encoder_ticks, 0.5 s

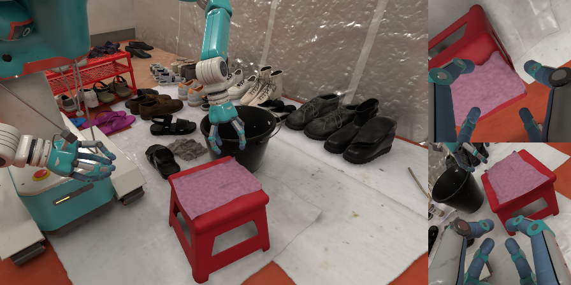R joints 30 13 -42 108 33 -47 137, 395 78 338, 26 81 -52, 13 -57 -82, 25, tips 0 -19 123, 19 0 123, 0 19 124, -19 0 123. L joints 49 80 -62 110 41 -45 -27, 485 401 293, 34 1 -94, 1 100 1, 81, tips 0 48 123, 49 0 123, 0 -47 123, -48 0 123. Torso joints 22. Camera 942 -55 740, -63 54 -56, 66 75 -2
2389,2199,1567,3271,2419,1512,3604,25,0,-19,123,19,0,123,0,19,124,-19,0,123,2606,2963,1341,3301,2519,1534,1740,81,0,48,123,49,0,123,0,-47,123,-48,0,123,22

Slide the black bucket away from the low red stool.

2389,2199,1567,3271,2419,1512,3604,24,0,-19,123,19,0,123,0,20,124,-19,0,123,2594,2983,1344,3316,2517,1543,1748,82,0,48,123,48,0,123,0,-47,123,-49,0,123,22
